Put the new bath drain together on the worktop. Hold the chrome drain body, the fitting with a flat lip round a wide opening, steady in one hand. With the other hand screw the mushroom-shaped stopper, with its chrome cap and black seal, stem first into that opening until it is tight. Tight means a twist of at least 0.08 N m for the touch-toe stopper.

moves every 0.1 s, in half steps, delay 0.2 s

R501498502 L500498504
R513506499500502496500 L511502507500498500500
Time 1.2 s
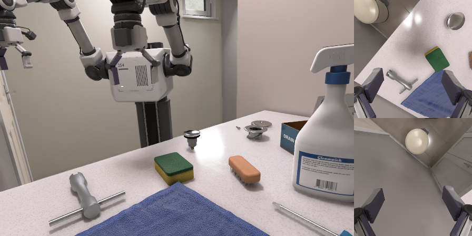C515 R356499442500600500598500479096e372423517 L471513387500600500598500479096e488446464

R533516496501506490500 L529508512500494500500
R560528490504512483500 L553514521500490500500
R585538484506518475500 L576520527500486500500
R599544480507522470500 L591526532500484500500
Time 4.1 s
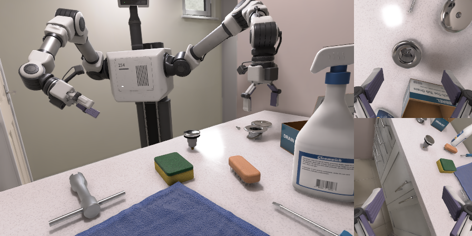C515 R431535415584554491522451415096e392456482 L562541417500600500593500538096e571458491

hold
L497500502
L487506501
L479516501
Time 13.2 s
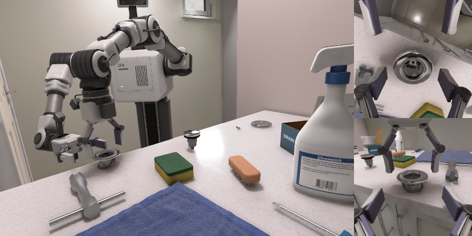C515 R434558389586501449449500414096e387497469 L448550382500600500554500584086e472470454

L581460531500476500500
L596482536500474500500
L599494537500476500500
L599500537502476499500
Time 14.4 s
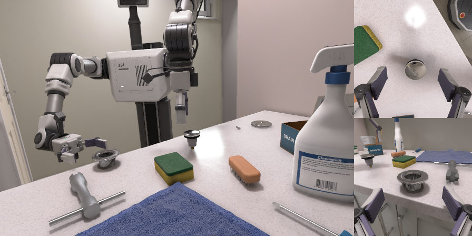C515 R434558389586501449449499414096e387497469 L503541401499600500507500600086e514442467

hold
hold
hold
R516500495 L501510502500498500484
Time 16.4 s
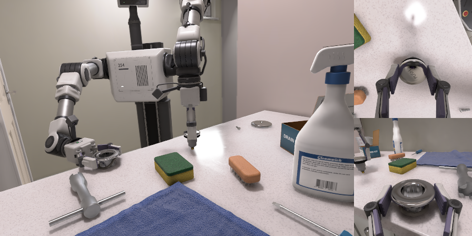C515 R448559382586500450450501414071e394507469 L506551401500600500504500600048e516447463

R499496503500500500490
R499498503500500500490
R499498506
hold
hold
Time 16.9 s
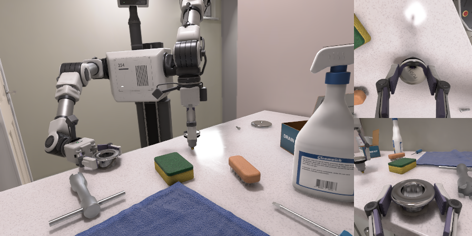C515 R448559382586500450450501414071e394507469 L506551401500600500504500600048e516447463

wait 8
L499478503
L497454502500496500500
L488430500500486500500
L473416495500478500500
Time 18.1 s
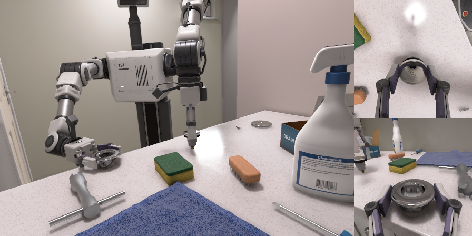C515 R448559382586500450450501414071e394507469 L506548401500600500504500600048e516445464

L445430485500476500500
L418454476500474500500
L401480470500472500500
L395494469499472503500
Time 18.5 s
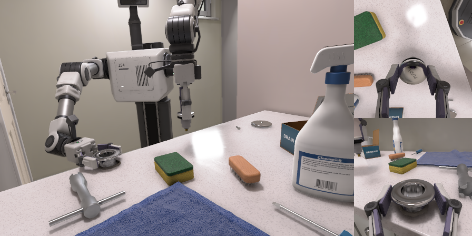C515 R448559382586500450450501414071e394507469 L498534398500600500488500599048e506441467

L397500468499474503500
L398500470498474501500
L395500469498472501500
L395500469499472503500
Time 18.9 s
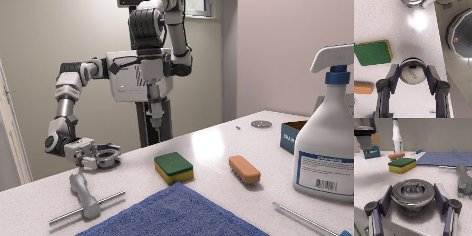C515 R448559382586500450450501414071e394507469 L476532391501600501468500595048e488448463

L398508470499472503500
L407522473498474501500
L434544482498482501500
L467560493498490501500
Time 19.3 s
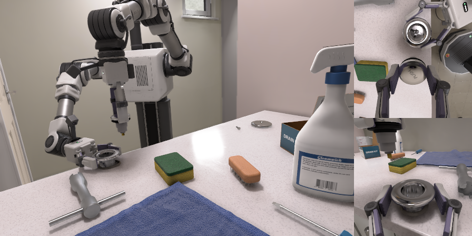C515 R447559382586500450450501414071e394507469 L454533384501600501449500586048e474462458

L488556500
L498540504498498501500
L499518503
L500506504
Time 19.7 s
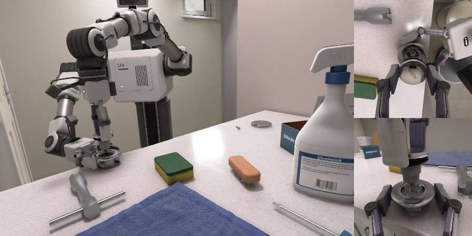C515 R447559382586500450450501414071e394507469 L447544382500600500443500582048e471469455

L500500504
hold
hold
L499504503
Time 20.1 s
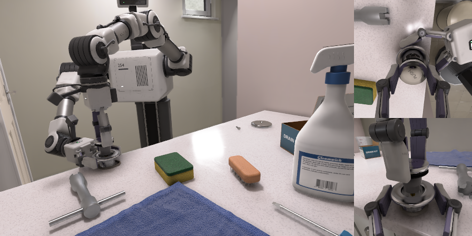C515 R447559382586500450450501414071e394507469 L447546382500600500443500582048e471469455

L499510503
L499512503
L499510503
L499508503
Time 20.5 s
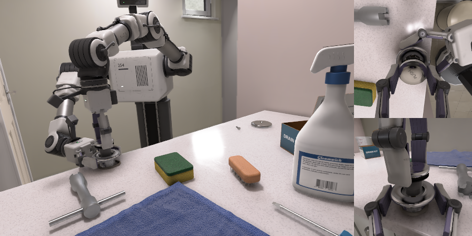C515 R448559382586500450450501414071e394507469 L447548382500600500443500582048e471470455

L500506504500506500500
L500504504500546500500
L500500504500588500500
L499500503500608500500
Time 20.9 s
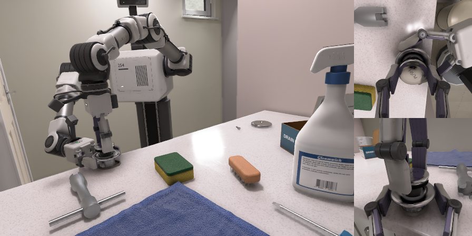C515 R447559382586500450450501414071e394507469 L447550382500600500455500589048e471471454

L499500503500610500500
L499500503500610500500
L499500503500610500500
L499500503498610501500
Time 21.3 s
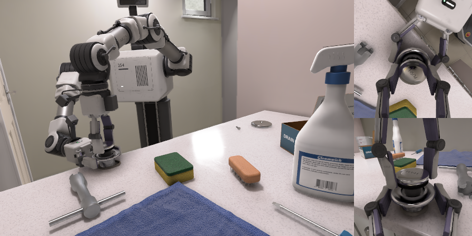C515 R447559382586500450450501414071e394507469 L447550382500600500525500597048e471472454

L500500504498612501500
L499498503500612500500
R499496503499500498500 L498500504500612500500
L499500503498610501500
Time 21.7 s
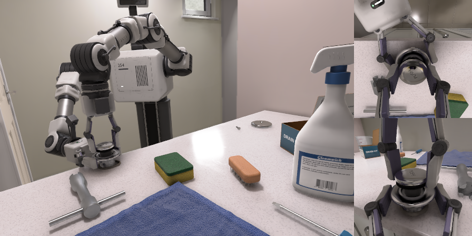C515 R448559382586500450450500414071e394507469 L447550382500600501593500537048e471472454

L499500506498612501500
L500498504500612500500
L500500504500612500500
L500500504500612500500
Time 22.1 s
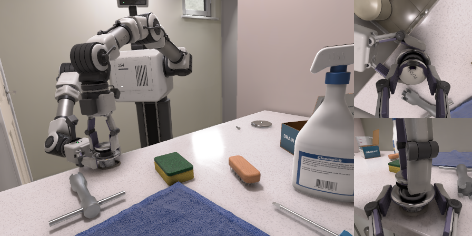C515 R447559382586500450450500414071e394507469 L447550382500600500594500466048e471471454

L500500504500612500500
L499500506500612500500
L499500506500612500500
L499498503500610500500
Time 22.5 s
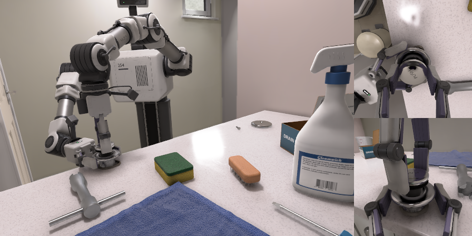C515 R448559382586500450450500414071e394507469 L447550382500600500527500404048e471471454

L499498503500612500500
L500500504500612500500
L500500504500612500500
L500500504500610500500
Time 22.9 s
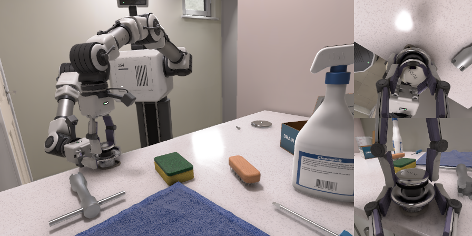C515 R447559382586500450450500414071e394507469 L447550382500600500447500415048e471471454

L500500504500610500500
L500500504500612500500
L500498504500604500500
L499494506500566500500
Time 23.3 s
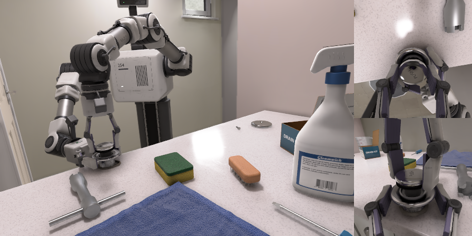C515 R448559382586500450450501414071e394507469 L447550382500600500402500483048e471471454

L499492506
L499492503
hold
R500500504 L500494504
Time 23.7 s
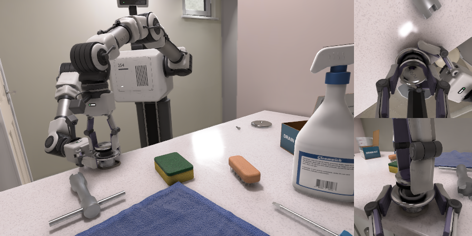C515 R447559382586499450450500414071e394507469 L447550382500600500401500512048e471471454

hold
hold
L499498506500500500511
L500500504500492500500
